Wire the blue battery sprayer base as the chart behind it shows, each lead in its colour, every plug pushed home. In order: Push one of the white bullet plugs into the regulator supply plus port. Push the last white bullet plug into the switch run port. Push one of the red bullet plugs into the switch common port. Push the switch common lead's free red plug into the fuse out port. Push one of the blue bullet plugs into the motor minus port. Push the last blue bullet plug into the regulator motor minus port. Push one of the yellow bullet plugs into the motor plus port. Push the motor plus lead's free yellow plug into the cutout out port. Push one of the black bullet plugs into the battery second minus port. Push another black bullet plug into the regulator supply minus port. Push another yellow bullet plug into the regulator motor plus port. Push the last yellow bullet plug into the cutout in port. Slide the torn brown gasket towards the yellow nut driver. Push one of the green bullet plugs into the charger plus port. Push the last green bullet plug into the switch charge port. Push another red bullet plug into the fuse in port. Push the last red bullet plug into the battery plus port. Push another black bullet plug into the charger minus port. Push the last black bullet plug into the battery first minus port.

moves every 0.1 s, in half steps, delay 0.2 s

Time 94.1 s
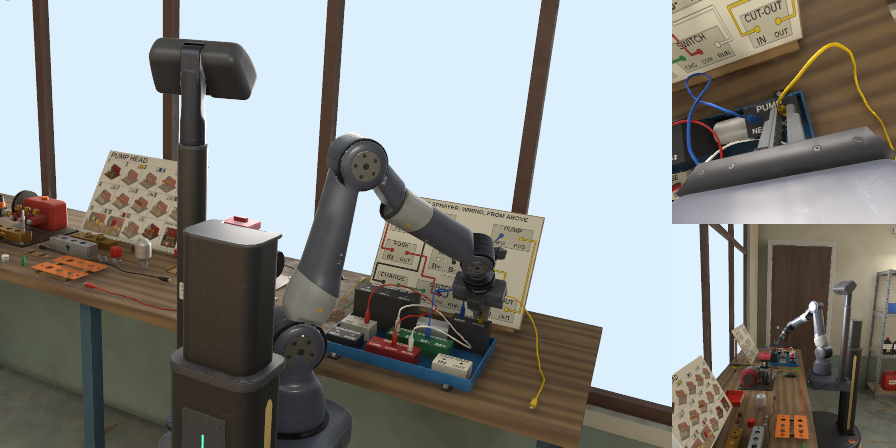C516 R593651603525581553591500458010e513556550

hold
R500504500
hold
hold
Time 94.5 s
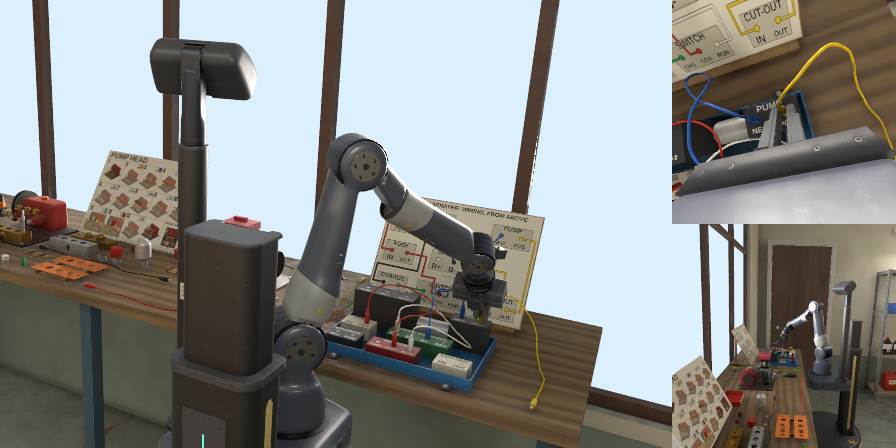C516 R593651603525582552591500458010e513556550

R500500500500500500500
hold
hold
hold
R500500500500500500514
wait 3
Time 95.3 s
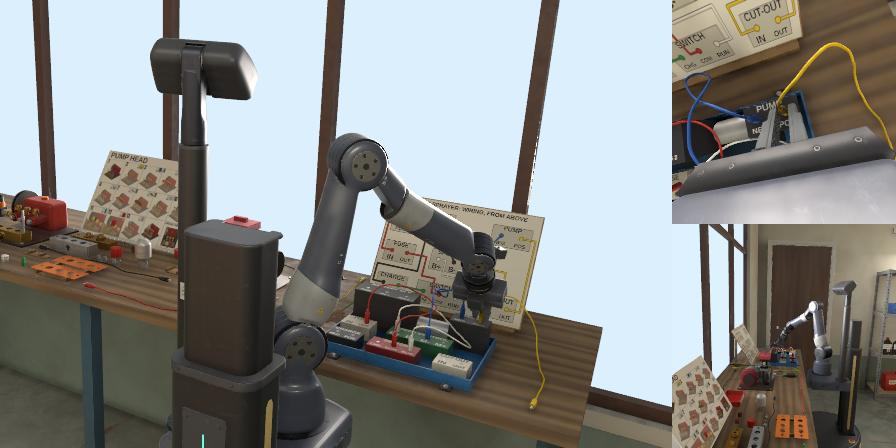C516 R593651603525582552591500458019e513556550

R499494498
R496484491500502498500
R494464482502502492500
R494436472501502488500
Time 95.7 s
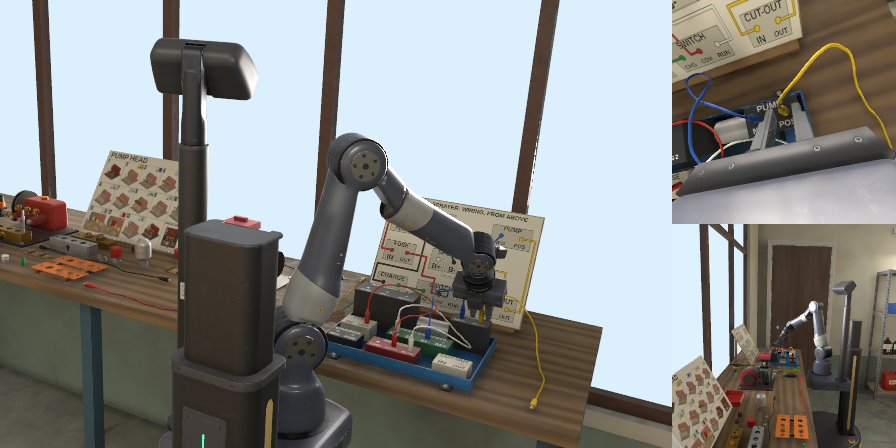C516 R593650603525582552591500458024e512556550

R497420462493496488500
R498428448472486496500
R504448431455484506500
R516476415445490516500
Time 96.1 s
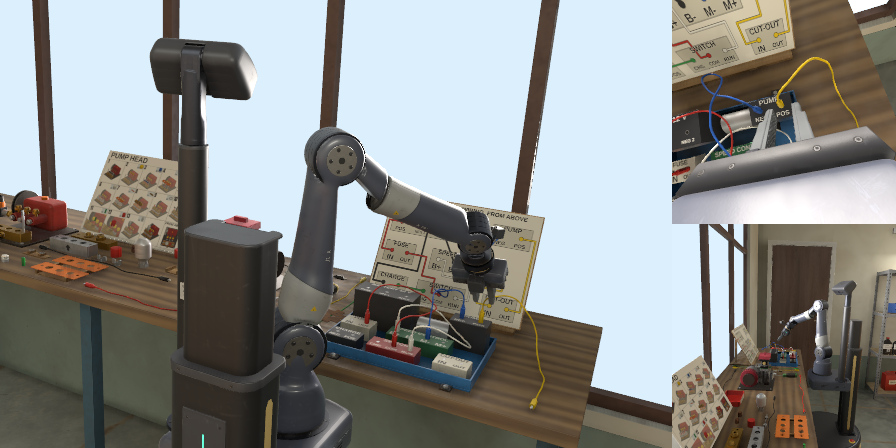C516 R592635594529584546592489462024e500554545

R526500407441500523500
R531518405443506526500
R531530405443510526500
R533540405442514527500
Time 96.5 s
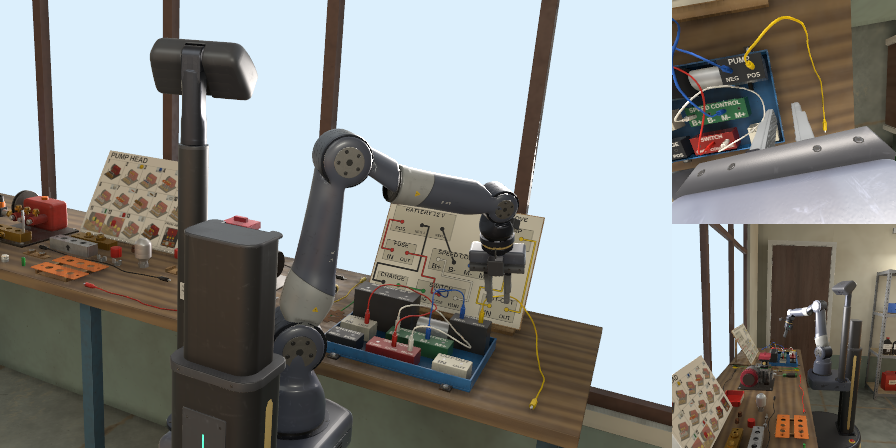C516 R596632577517598514594488469024e506555547

R533548411442518527500
R532556417442518529500
R530566427444516530500
R527580437446516530500
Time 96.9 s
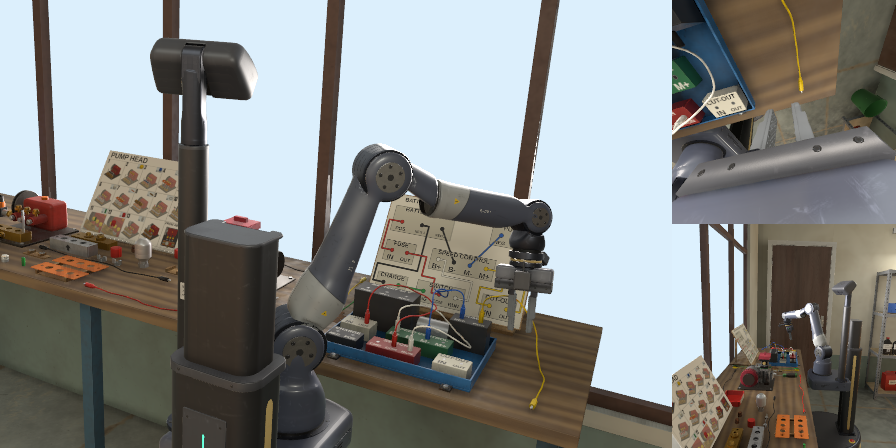C516 R603641557496596471592493462024e525561552

R521586454455512526500
R514584475470506522500
R509568490484502515500
R505548497492500508500
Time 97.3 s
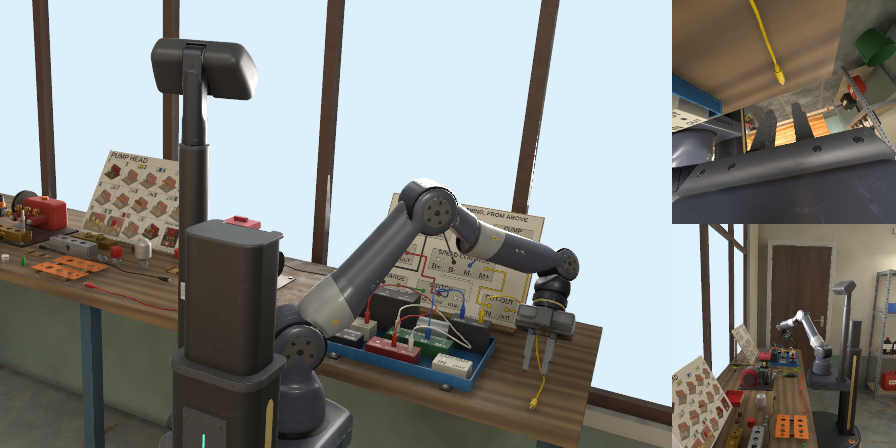C516 R609658545473576441589497455024e548577558

R500526500497500505500
R498510501
hold
hold
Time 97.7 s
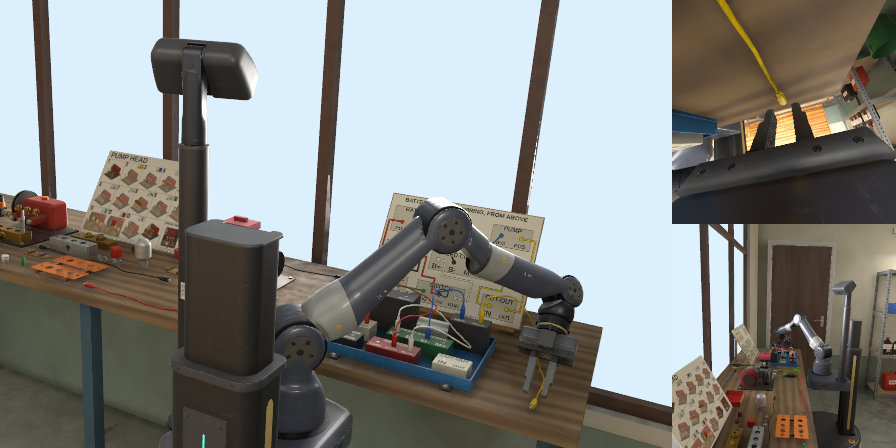C516 R610667544467570437589500454024e557587561

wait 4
R498498500
hold
hold
R499510498
R500520498500502500500
R500518500
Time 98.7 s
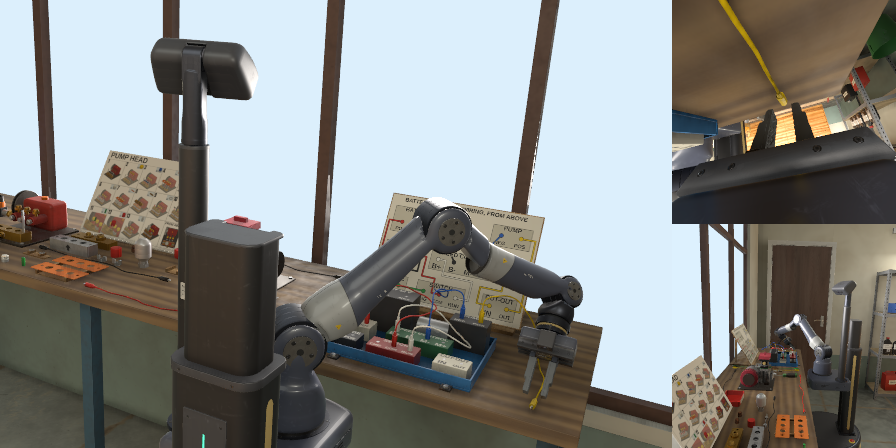C516 R610667544468571437589500454024e557587561

R500510500
R498508500
R498508500
R498506500
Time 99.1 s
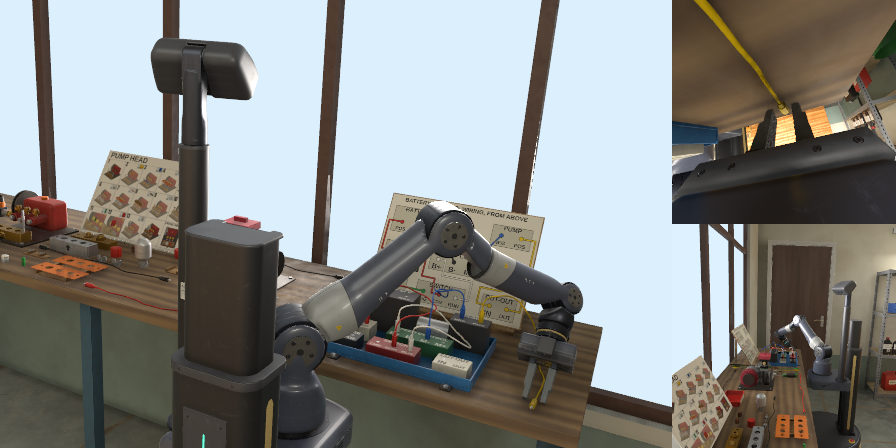C516 R610671544467571437589500454024e558589561

R498504500
R498504500500500500476
hold
hold
hold
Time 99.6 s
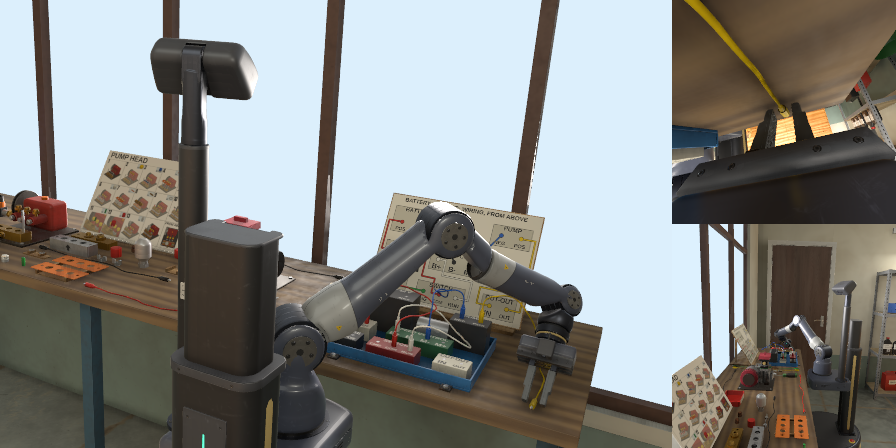C516 R610672544467570437589500454024e559589561

hold
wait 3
R499490504501500496500
R498472508503498495500
R500436508509498488500
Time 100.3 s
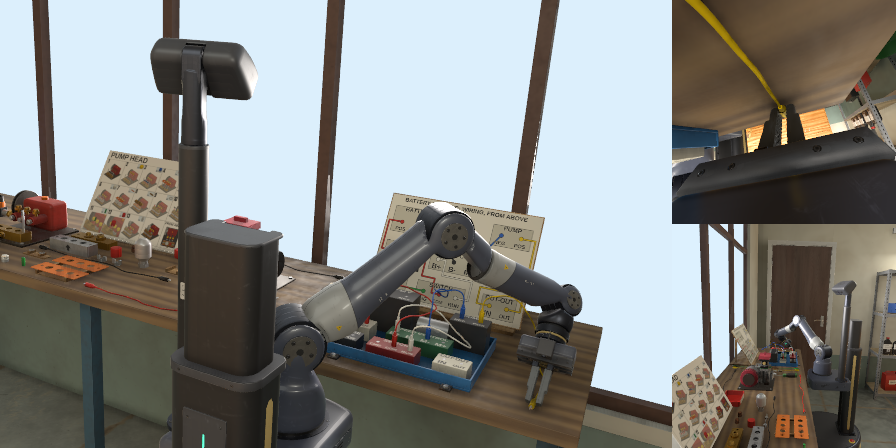C516 R610672544467570437589500454010e559589561

R500410508517498481500
R487402513537494482500
R471402520555486484500
R452410530563480484500
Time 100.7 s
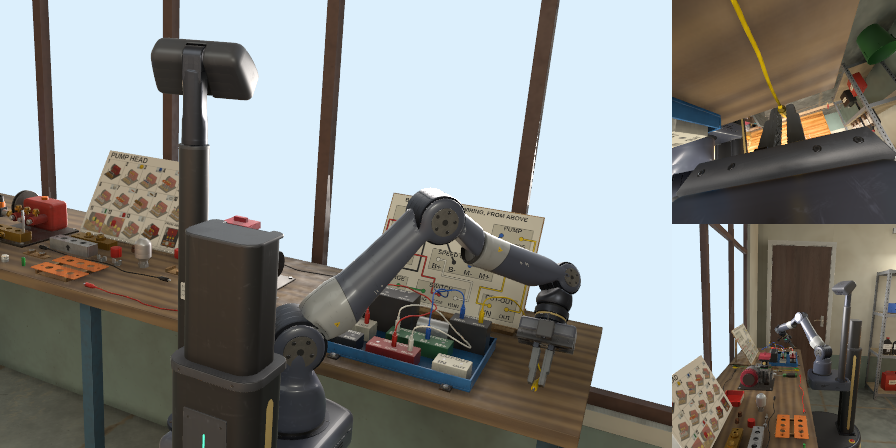C516 R610660546474577442589495455010e551580559

R439426539565478485500
R434440546566476483500
R432448552567476477500
R432460554566480472500
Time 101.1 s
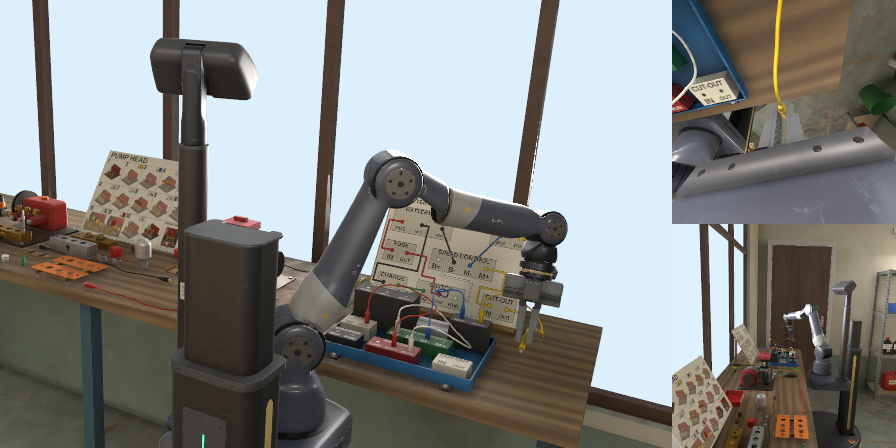C516 R601641552490597480594503467010e527562549

R434470552567486469500
R440492543566496466500
R449516531563508468500
R463550508553524477500
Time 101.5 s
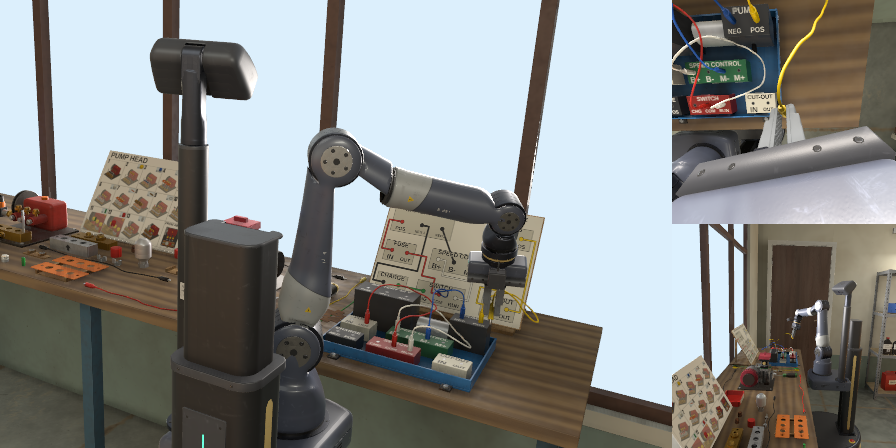C516 R586632564510595530598495482010e499553542

R478578487542532489500
R489586485526524504500
R494580490513514513500
R498556500507506516500
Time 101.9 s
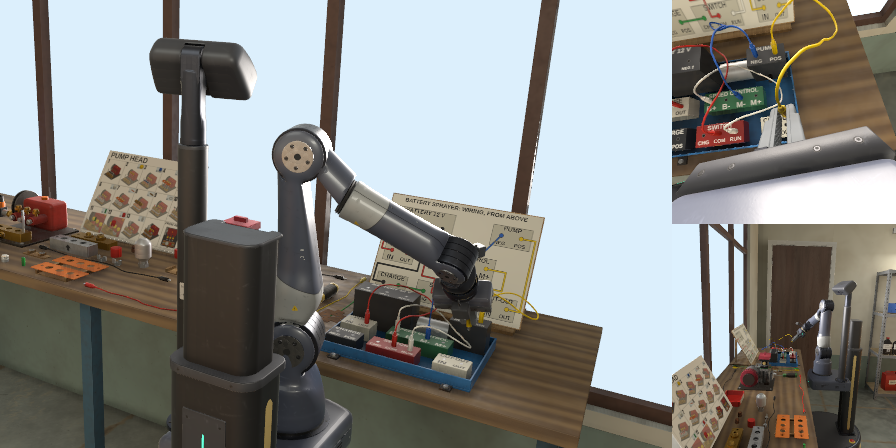C516 R577642566533572561592488464010e489553542

R499532504504500511500
R499514504
R500504500500500502500
R500500500
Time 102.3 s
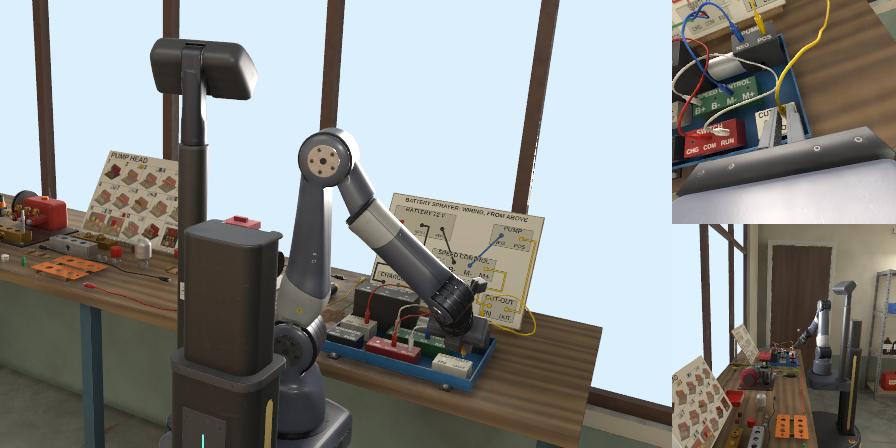C516 R576655566530571564591500457010e500554539

hold
hold
hold
hold
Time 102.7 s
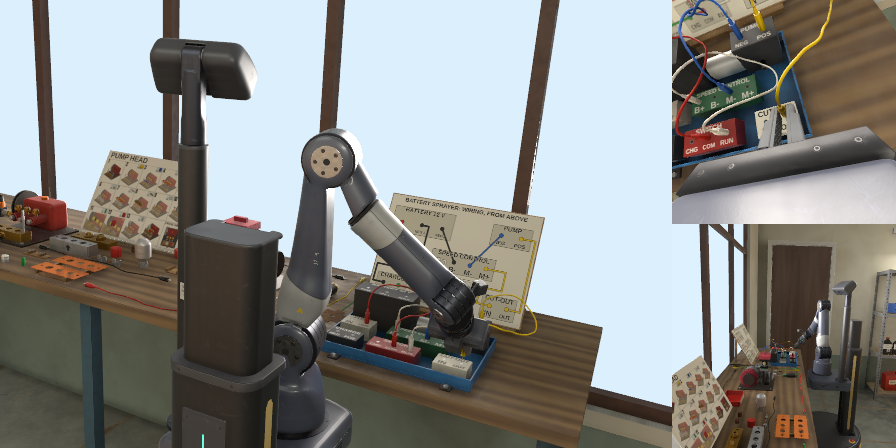C516 R576655566530571564590500457010e501554539

R502500500
hold
hold
hold
R498508501
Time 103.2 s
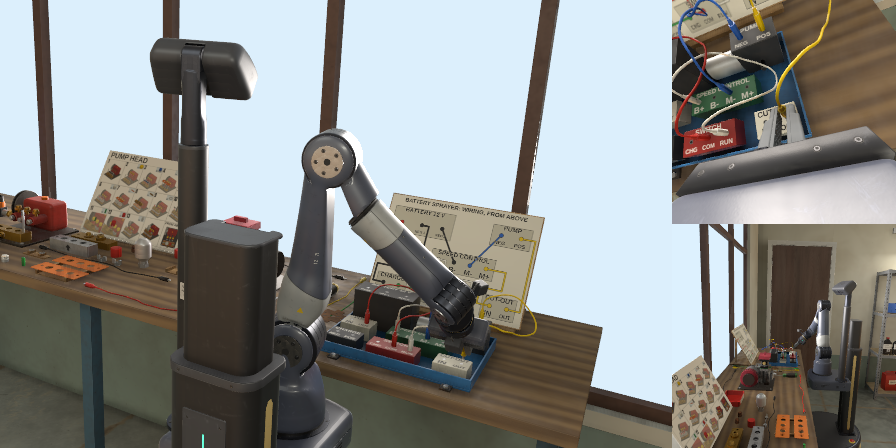C516 R577655566530571564591500457010e501554539

R497514503
R499516504
R500516502
R500518500
R500520498
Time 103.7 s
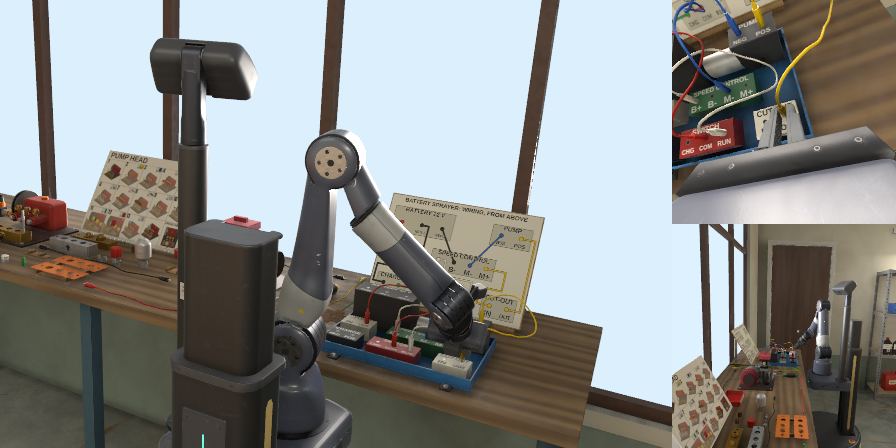C516 R576658566530571564591500458010e503554539

R500522498
R500524500
R500518500
hold
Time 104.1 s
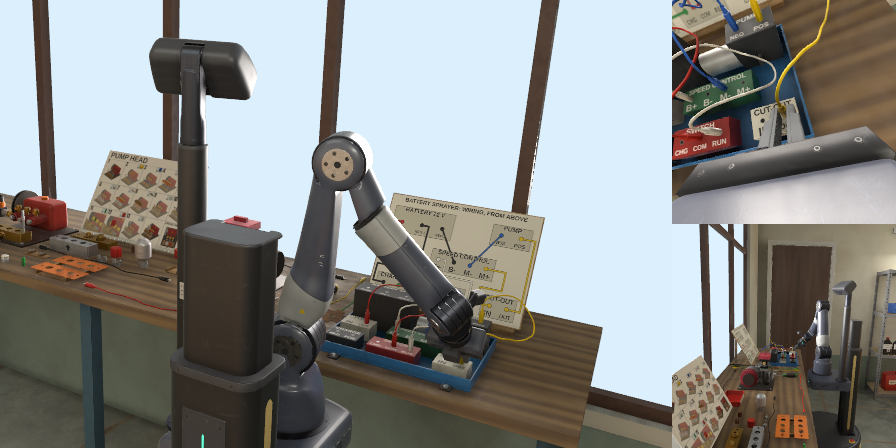C516 R576661566530570565591500458010e506555538

R500512500
R500506500
hold
R502504500
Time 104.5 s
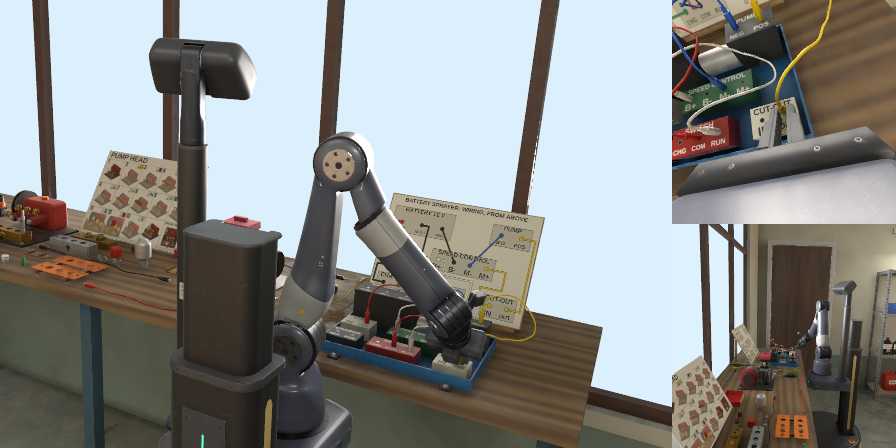C516 R576661566530569565591500458010e506555538

hold
hold
R500500500500500500500
hold
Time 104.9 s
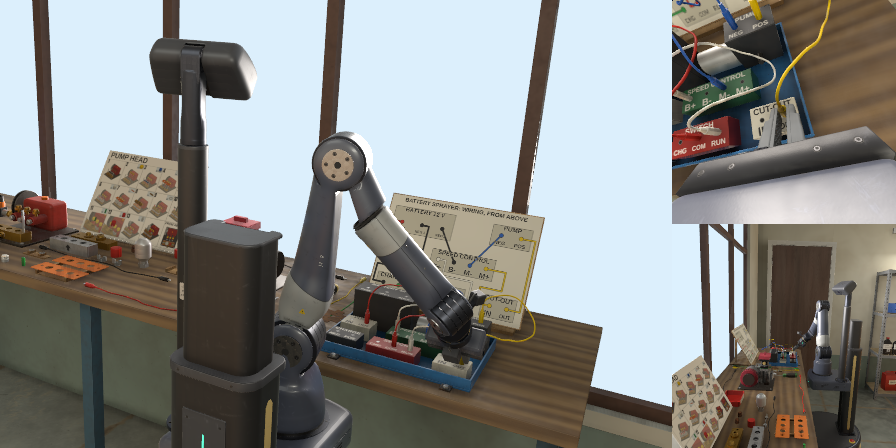C516 R576661566530571564591500458010e506555538

hold
hold
R500500500500500500515
hold
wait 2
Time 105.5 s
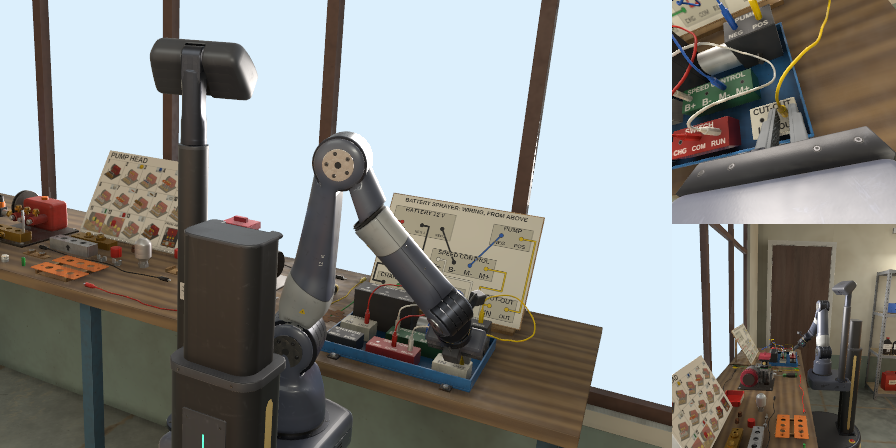C516 R576661566530570564591500458020e506555538

R499496498
R496484489499504496500
R495462485496502493500
R496432489488492491500
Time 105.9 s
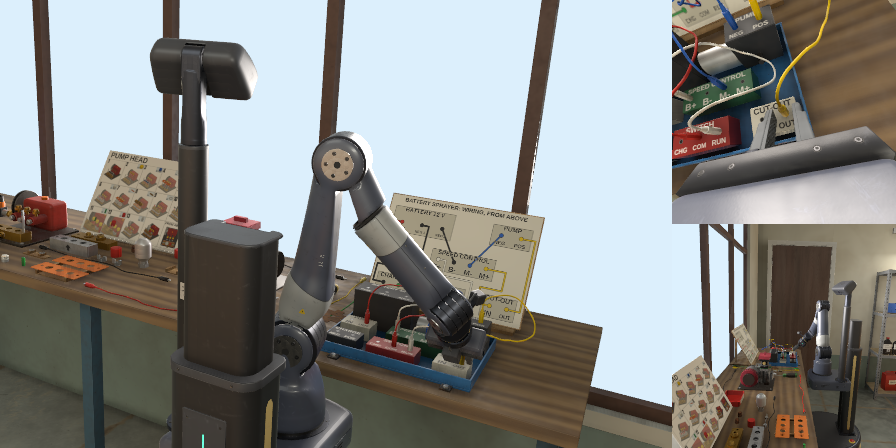C516 R576660566530570564590500457025e506554538

R496410499480482491500
R483400521469472499500
R463406536459466507500
R439418539453468509500
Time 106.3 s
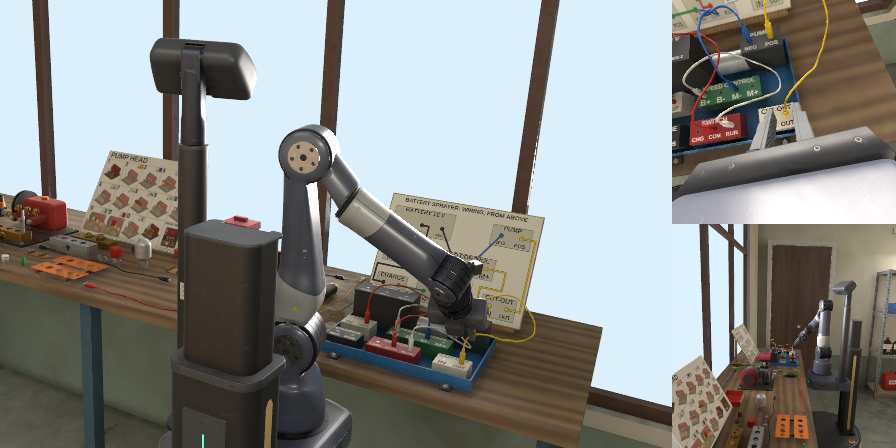C516 R575644564530576558593490466025e491553541

R421434537451472509500
R405452535450472505500
R400470532448472502500
R400486530451470499500
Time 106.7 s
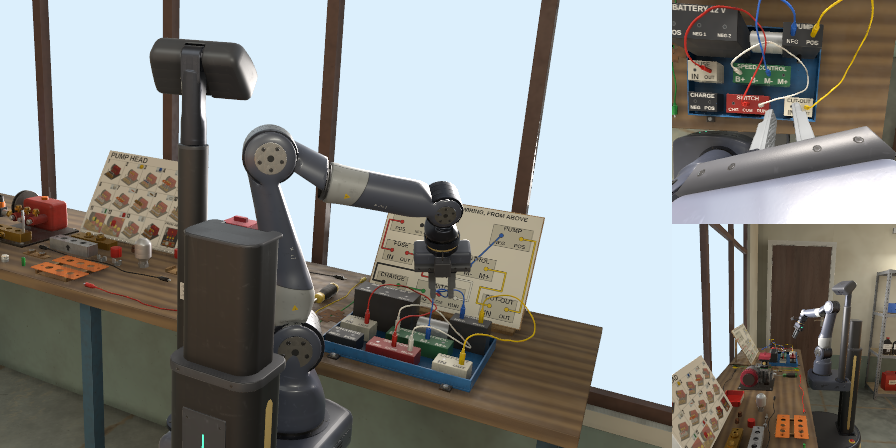C516 R557626573513595528599487496025e470555537

R404498531456468496500
R409510530461464493500
R413518531459458490500
R419526530460456488500
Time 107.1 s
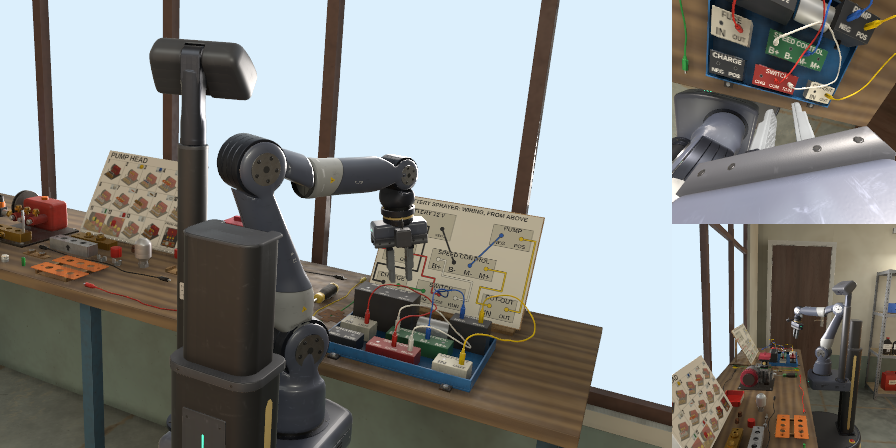C516 R539624579515599500597486520025e467557526

R421536531460454486500
R423544529459450484500
R427548530455448481500
R436550528456454479500
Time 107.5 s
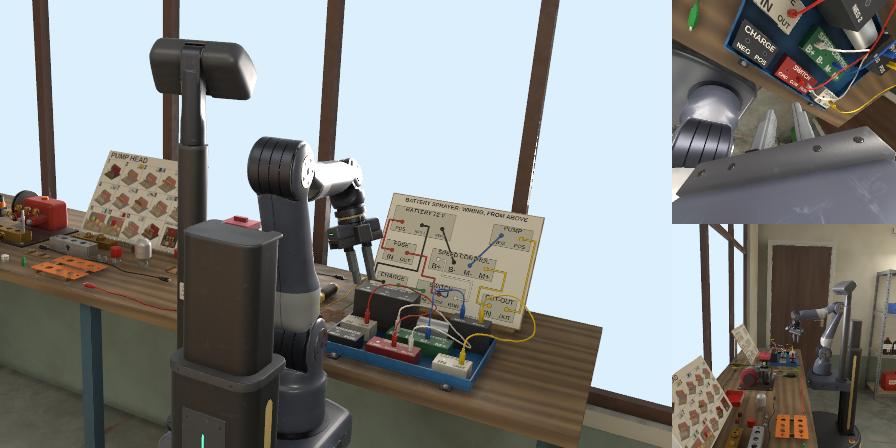C516 R521629585531592477582486555025e480556519

R447550523460462478500
R461542516469472482500
R477530509478482489500
R491516502487492495500
